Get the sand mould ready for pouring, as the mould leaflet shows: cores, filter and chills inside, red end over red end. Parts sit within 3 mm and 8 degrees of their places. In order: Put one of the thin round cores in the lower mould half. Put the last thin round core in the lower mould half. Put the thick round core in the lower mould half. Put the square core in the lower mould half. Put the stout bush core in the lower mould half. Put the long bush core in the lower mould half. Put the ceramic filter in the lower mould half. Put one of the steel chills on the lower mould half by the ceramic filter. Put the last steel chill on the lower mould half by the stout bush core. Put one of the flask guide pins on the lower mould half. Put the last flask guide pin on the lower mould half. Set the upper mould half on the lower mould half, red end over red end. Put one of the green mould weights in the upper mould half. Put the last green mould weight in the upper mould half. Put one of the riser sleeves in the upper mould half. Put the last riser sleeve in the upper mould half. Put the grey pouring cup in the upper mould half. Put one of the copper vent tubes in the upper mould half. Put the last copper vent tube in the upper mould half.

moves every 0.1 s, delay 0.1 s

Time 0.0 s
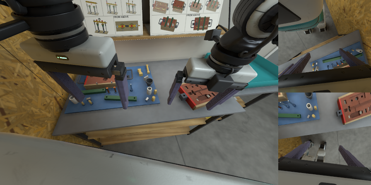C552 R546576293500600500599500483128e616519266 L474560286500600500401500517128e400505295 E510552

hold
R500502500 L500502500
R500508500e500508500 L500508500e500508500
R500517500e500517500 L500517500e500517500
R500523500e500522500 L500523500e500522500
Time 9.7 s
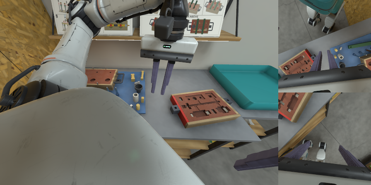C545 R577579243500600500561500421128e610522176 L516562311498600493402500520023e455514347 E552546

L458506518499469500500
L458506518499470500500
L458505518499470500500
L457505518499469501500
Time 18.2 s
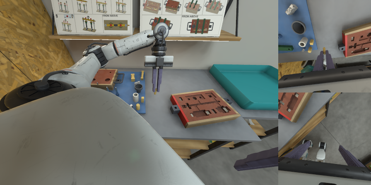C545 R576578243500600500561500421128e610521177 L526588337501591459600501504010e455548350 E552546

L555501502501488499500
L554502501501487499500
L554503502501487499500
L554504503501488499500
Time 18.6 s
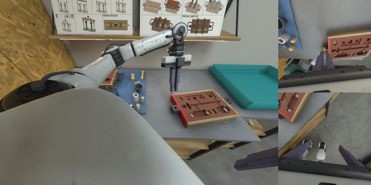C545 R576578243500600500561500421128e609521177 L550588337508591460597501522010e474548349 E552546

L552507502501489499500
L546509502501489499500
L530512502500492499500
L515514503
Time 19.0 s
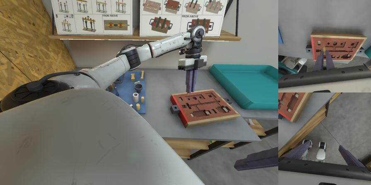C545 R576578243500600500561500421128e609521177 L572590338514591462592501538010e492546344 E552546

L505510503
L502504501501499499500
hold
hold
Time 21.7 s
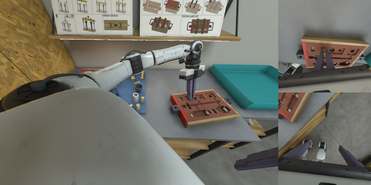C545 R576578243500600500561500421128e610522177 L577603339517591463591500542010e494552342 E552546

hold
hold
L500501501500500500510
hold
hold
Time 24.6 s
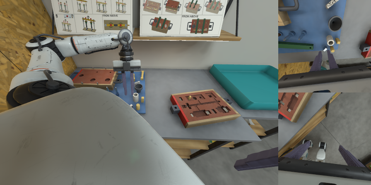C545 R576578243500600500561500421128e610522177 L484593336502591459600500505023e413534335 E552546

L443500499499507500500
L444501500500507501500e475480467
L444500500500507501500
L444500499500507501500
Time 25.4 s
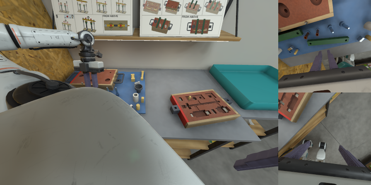C545 R576579243500600500561500421128e610522177 L435594336494591460599499485023e393516306 E552546

L443500500500507500500e493494475
L444500500500507501500e495495479
L446500500500507501500e495497481
L454500500500506501500
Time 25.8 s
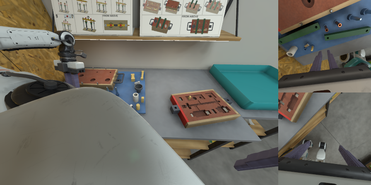C545 R576578243500600500561500421128e610522177 L410594335490591460597499475023e389513295 E552546

L467501500500504501500
L481501500500503501500
L492500500
hold
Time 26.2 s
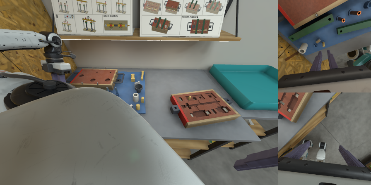C545 R576579243500600500561500421128e610522177 L395594335487591461595499468023e388513291 E552546

hold
hold
hold
L501507500
L502516500
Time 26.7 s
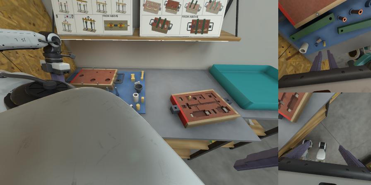C545 R576579243500600500561500421128e610522177 L394594335487591461595500468023e388513291 E552546

L502524500
L501528500
L501524500e498509504
L500516500
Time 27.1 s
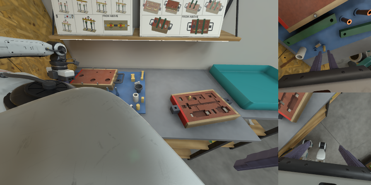C545 R576579243500600500561500421128e610522177 L395605335487591461595500468023e388515293 E552546

L500508500
hold
hold
L500499500501500500476
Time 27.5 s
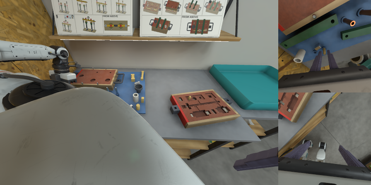C545 R576579243500600500561500421128e610522177 L395608335487591461595500468023e388517294 E552546

hold
hold
hold
hold
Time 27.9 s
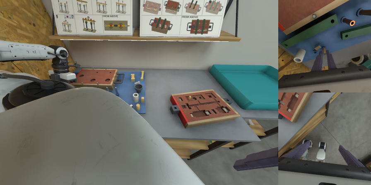C545 R576579243500600500561500421128e610522177 L395608335487591462595500468011e388517294 E552546

hold
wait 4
L500491500
L502481499
L513472500500497500500
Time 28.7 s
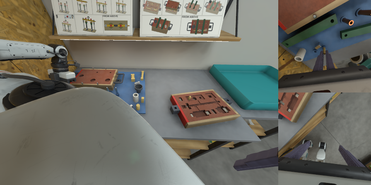C545 R576579243500600500561500421128e610522176 L395605335487591462595500468010e388517293 E552546

L527468500500495500500
L540473500499493499500e503497506
L549482501499491499500e503502513
L555489502499490500500e505502519
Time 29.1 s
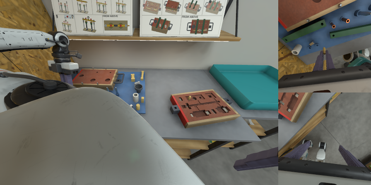C545 R576579243500600500561500421128e610522177 L408593335490592461597500476010e389513293 E552546

L556493501499489500500e506504522
L556497500500489499500
L556498501500490499500
L556499502500490499500
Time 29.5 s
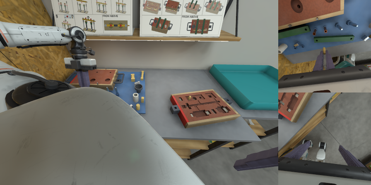C545 R576579243500600500561500421128e610522177 L433590336496592460600501491010e391515302 E552546

L556499502500489499500
L556499501500489499500
L556499501500490499500e515519531
L556499502500490499500
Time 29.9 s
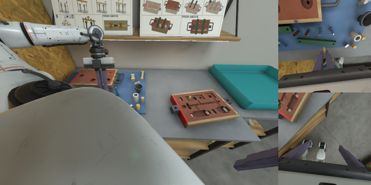C545 R576579243500600500561500421128e610522177 L457590336502591460600501507010e397518315 E552546

L556499503500489499500
L556499502500489499500
L555498502500489499500
L555498502500489500500
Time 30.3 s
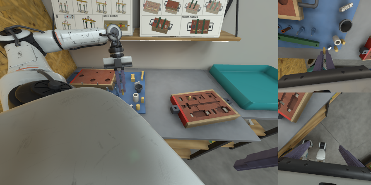C545 R576579243500600500561500421128e610522177 L482589337509591460598500522010e407528329 E552546

L556499502500490500500
L556499502500490499500
L556499502500489499500
L555499502501489499500
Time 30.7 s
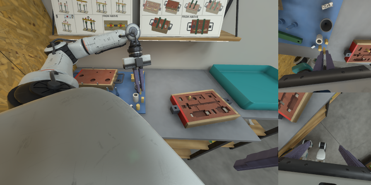C545 R576579243500600500561500421128e610522177 L506588338515591462593501537010e423541342 E552546

L556498502501490499500
L556498502500490500500
L555499503500489500500e545509508
L555500503501489499500e543504505
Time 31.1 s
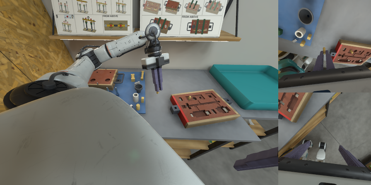C545 R576579243500600500561500421128e610522177 L531588339520591464586501551010e445550348 E552546

L555499503501490499500
L555499503501490499500
L555499503501489499500
L555499503501489500500
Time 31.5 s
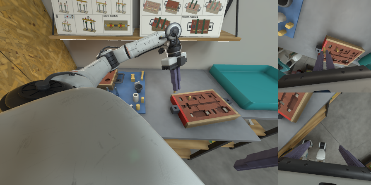C545 R576579243500600500561500421128e609522177 L555587340525591468577501563010e465551350 E552546

L556500504501490500500
L556503504501490499500
L554506504501489499500
L551512504501490499500
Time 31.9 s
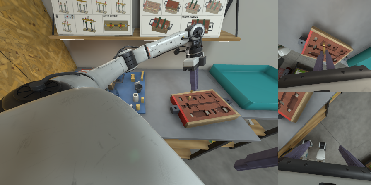C545 R576579243500600500561500421128e610522177 L579588340529591472567501574010e487549345 E552546

L545518504501491499500
L529521503501494499500
L513520503
L503513503501499499500
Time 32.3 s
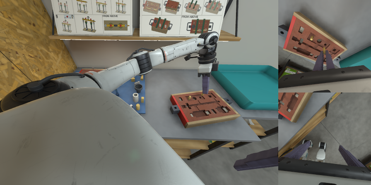C545 R576579243500600500561500421128e609522177 L595595341532592476559501581010e502548338 E552546

hold
hold
hold
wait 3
L500500501
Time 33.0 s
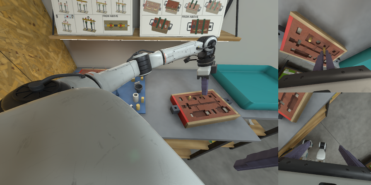C545 R576579243500600500561500421128e610522177 L596597342533591476558500581010e502549337 E552546

L500501502
L501502502
L501504501
L500505500
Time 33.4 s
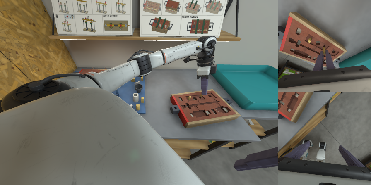C545 R576579243500600500561500421128e610522177 L596597342533591476558500581010e503549337 E552546

L500506500
L500506500
L500506500
L500506500
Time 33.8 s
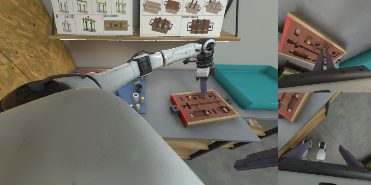C545 R576579243500600500561500421128e610522177 L596600342533591476558500581010e502550337 E552546

L500505500
L500505500
L500506500
L500506500
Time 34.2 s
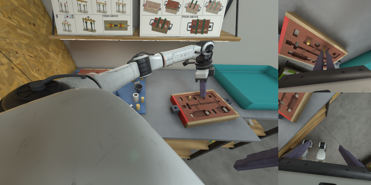C545 R576579243500600500561500421128e610522177 L596602342533591476558500581010e502551337 E552546

L500506500
L500504500
hold
hold
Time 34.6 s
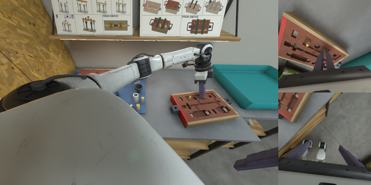C545 R576579243500600500561500421128e610522177 L596604342533591476558500581010e502552337 E552546

L499501500500500500510
hold
hold
hold
hold
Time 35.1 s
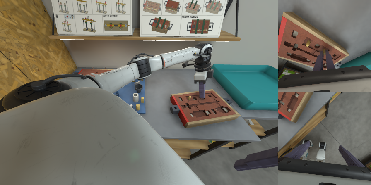C545 R576579243500600500561500421128e610522177 L596604342533591476558500581020e502553337 E552546

hold
L501495499
L501488498
L497483498
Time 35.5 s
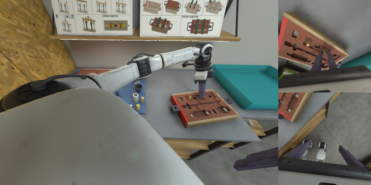C545 R576579243500600500561500421128e610522177 L596603342533591476558500581020e502552337 E552546

L490481498501500501500
L478483497502500502500
L464487494502499504500
L453493493502499505512
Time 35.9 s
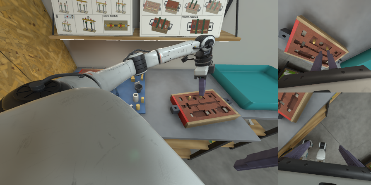C545 R576579243500600500561500421128e609522177 L589596341531593479558499582020e498550340 E552546

L449496492503499506500
L448499491503500506500
L447501491503500506500
L447501491503499506500
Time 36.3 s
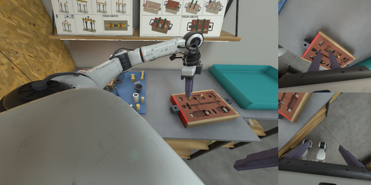C545 R576579243500600500561500421128e610522177 L567594337525596484557499582032e481551347 E552546

L447501491503499506500
L447501492502500507500
L447501492502500507500
L448502491503499507500
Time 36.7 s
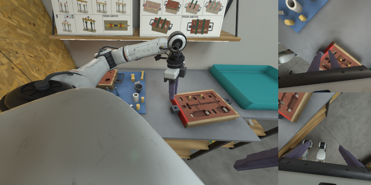C545 R576579243500600500561500421128e610522177 L544594334517598490556499583032e463550350 E552546

L447502491503499506500
L447501491502499506500
L447501491503499507500
L449501491503499507500
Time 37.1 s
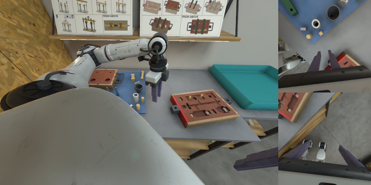C545 R576579243500600500561500421128e610522176 L522595330509599495554499584032e446548349 E552546

L451501492502500506500
L458501493502500505500
L470501495501499504500
L483501497500499503500
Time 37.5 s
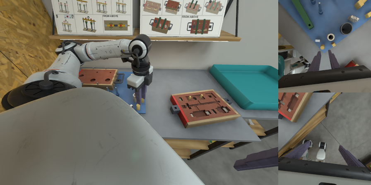C545 R577579243500600500561500421128e610522177 L502595327502600500553499585032e431543345 E552546

L493501499
hold
hold
hold
hold
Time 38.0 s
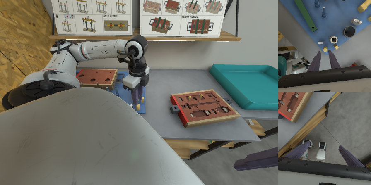C545 R576579243500600500561500421128e610522177 L499596326500600500553500585032e427541344 E552546

L500507501
L500515502
L500523502
L501527502
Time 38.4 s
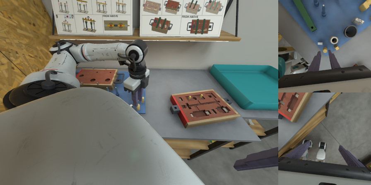C545 R576579243500600500561500421128e610522177 L499600327500600500553500585032e427542343 E552546

L500523501
L500516500
L500508500
hold
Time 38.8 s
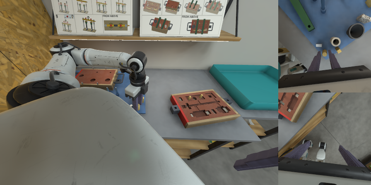C545 R576579243500600500561500421128e610522177 L499609327500600500553501585032e426543343 E552546

hold
L500499500500500500467
hold
L500500500
hold
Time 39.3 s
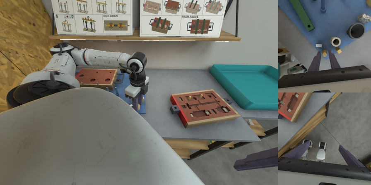C545 R576579243500600500561500421128e610522177 L499609327500600500553500585032e426543343 E552546

hold
hold
hold
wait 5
L501491499
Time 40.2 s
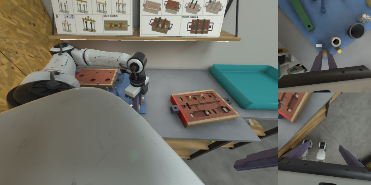C545 R576579243500600500561500421128e610522177 L499609327500600500553500585020e426543343 E552546

L504481499
L516473502
L530470505500501500500
L541475507e549507516
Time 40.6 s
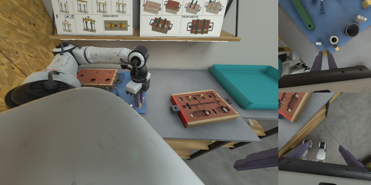C545 R577579243500600500561500421128e610522177 L502602327500600500553500585020e430544345 E552546

L547482508e554506513
L550487508501501500500e555503509
L551491508e548492506
L552494509501501499500e547487502
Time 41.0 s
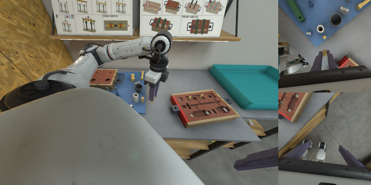C545 R577579243500600500561500421128e610522177 L522593330499600499554501584020e453547350 E552546

L552495509500502499500e545486499
L552497509e544485496
L552497510e542489493
L552497510501501498500
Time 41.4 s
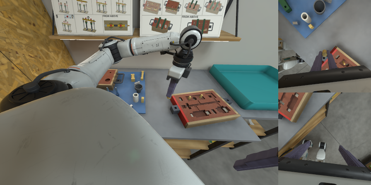C545 R576579243500600500561500421128e610522177 L544590334499600499556502583020e474541350 E552546

L553499509
L553501509501501499500
L552504510501501499500
L549510509
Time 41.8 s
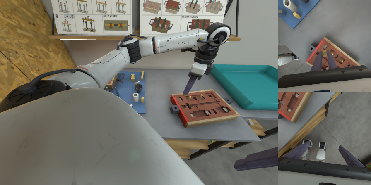C545 R576579243500600500561500421128e610522177 L567589338499600499557502582020e494538343 E552546

L542517508502501498500
L527520506
L513519504
L504512503
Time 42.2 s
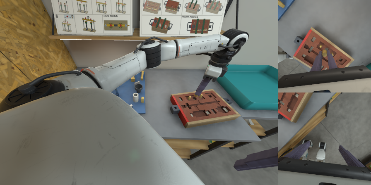C545 R576579243500600500561500421128e609522177 L584595340499600500558501582020e510537333 E552546

hold
hold
hold
hold
hold
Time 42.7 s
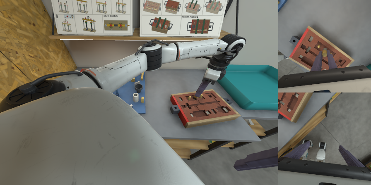C545 R576579243500600500561500421128e610522177 L585598341500600500558500582020e511539332 E552546

hold
L500501501
L499501503
L499502504
L499504503
L500505501
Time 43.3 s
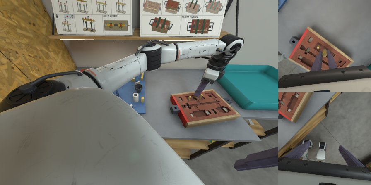C545 R576579243500600500561500421128e610522177 L585599342500600500558500582020e511539332 E552546

L500505500
L500506499
L500506500
L500506500
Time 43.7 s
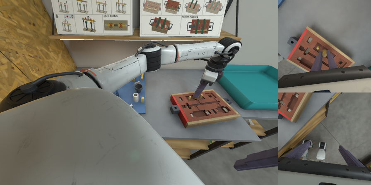C545 R576579243500600500561500421128e610522177 L585601342500600500558500582020e510540332 E552546

L500505500
L500507499
L500510499
L500512499
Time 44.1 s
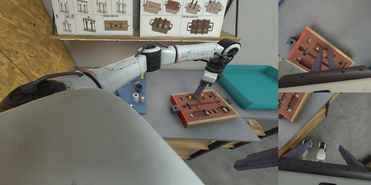C545 R577579244500600500561500421128e610522177 L585602342501600501558499582020e511541333 E552546

L500500501
L499500501
hold
hold
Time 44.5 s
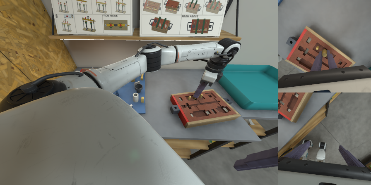C545 R576579243500600500561500421128e610522176 L585602342500600500558499582020e510541332 E552546

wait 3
L500503500
L500505500
L500507500
L500510500
L500512500
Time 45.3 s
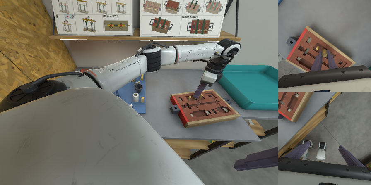C545 R577579244500600500561500421128e610522177 L585602342501600501558499582020e511541333 E552546

L499513500
L499513500
hold
hold
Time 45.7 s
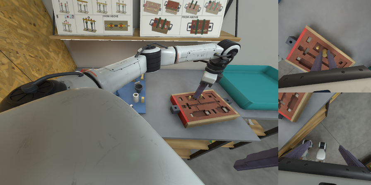C545 R577579244500600500561500421128e610522177 L586602342501600501558498581021e511541333 E552546

L498508502
L498503502
L498499502
L498496502
